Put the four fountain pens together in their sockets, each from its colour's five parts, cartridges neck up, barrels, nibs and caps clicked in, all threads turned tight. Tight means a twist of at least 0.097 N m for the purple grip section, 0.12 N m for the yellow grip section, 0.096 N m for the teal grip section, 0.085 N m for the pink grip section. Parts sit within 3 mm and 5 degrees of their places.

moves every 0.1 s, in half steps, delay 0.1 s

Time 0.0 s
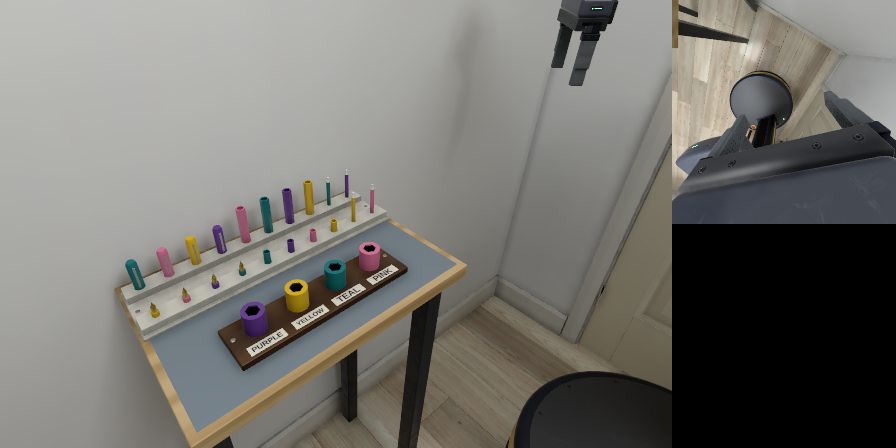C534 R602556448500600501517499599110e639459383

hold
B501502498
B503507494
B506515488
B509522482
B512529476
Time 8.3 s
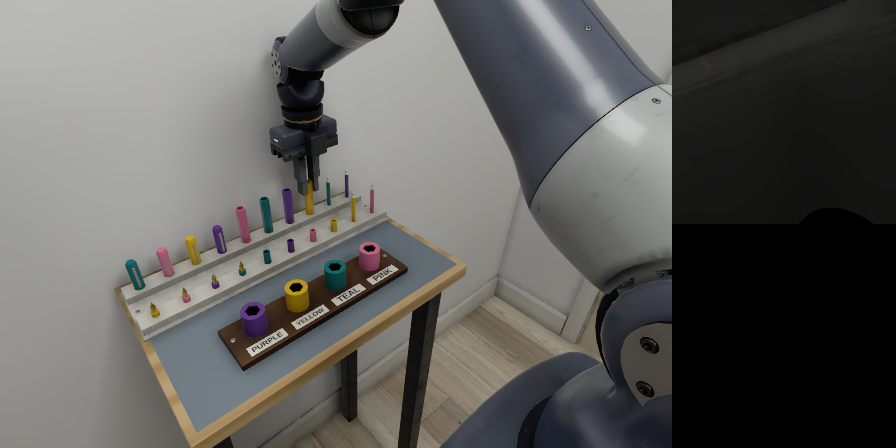C534 R482597420500600500579500562014e516495355

R502448474
R500446451
R500454426
R500470412
R500482403
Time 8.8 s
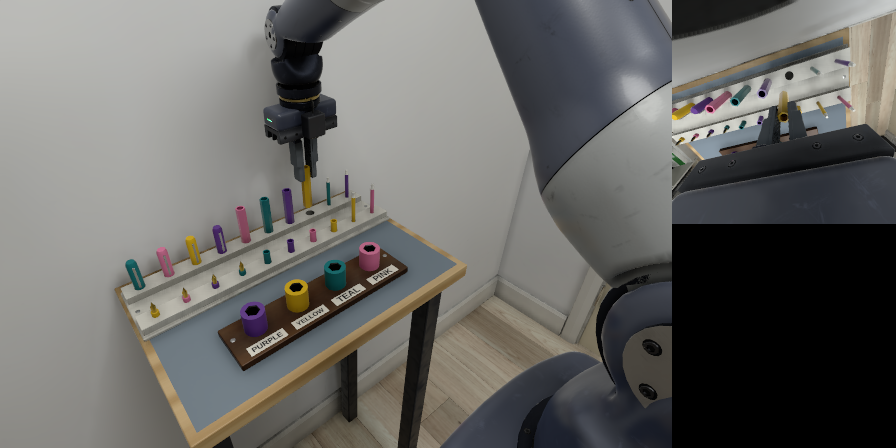C534 R482585410500600501579500562014e519484346

R499488401
R499492401
R501496402
R500500403
R500504403
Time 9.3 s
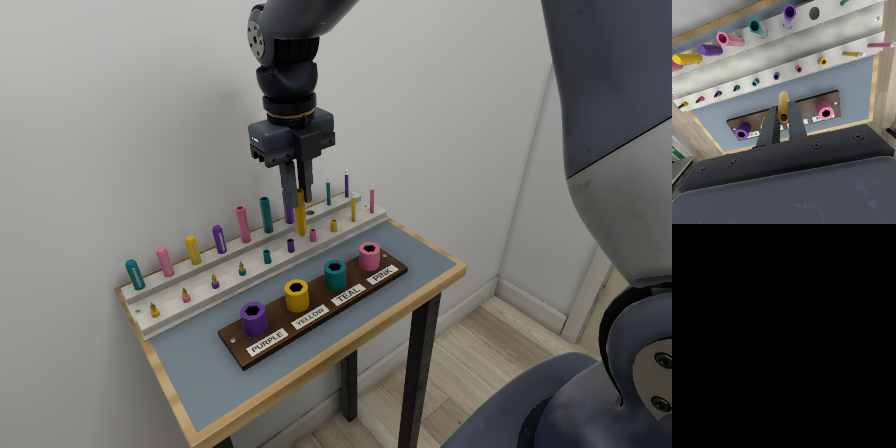C534 R482582383500600501579500562014e521471330

R500506417
R500508430
R500510451
R500512469
R501508485
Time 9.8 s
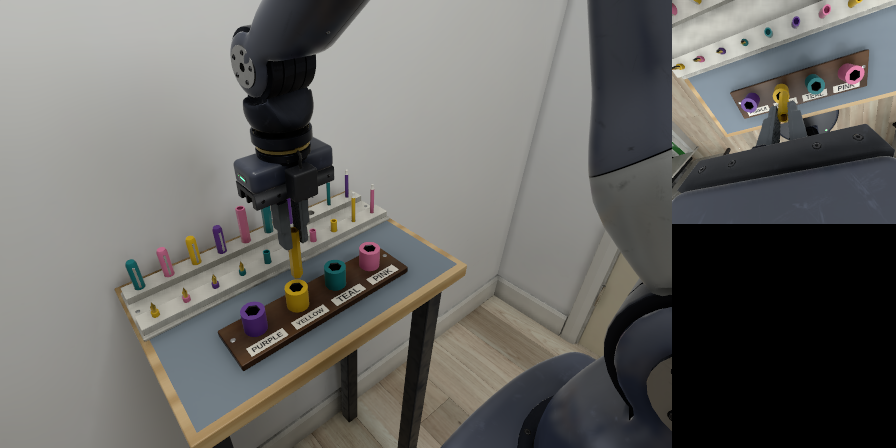C534 R481585362500600501579500562014e522466320

hold
hold
hold
hold
R500504500
R499508502
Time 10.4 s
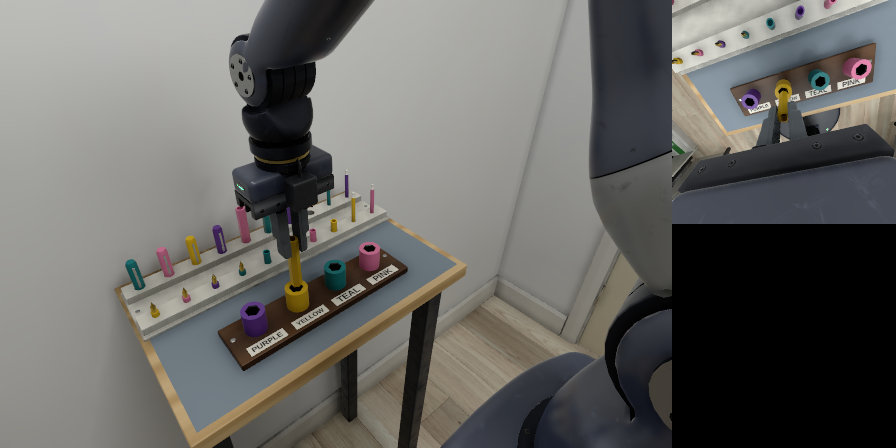C534 R481586361500600500579500562014e522466319

R500510500
R500512500
R500520500
R502526501
R503530499
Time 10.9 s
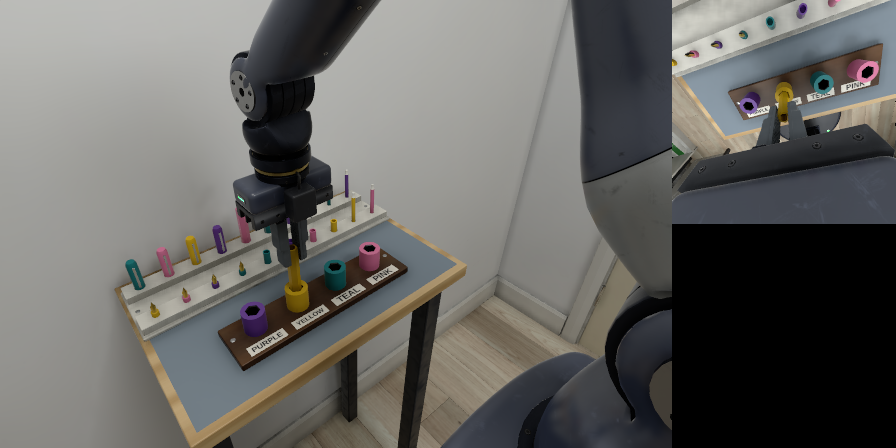C534 R481590361500600500579500562014e520467321

R503532499
R503530499
R503532499
R503524499
hold
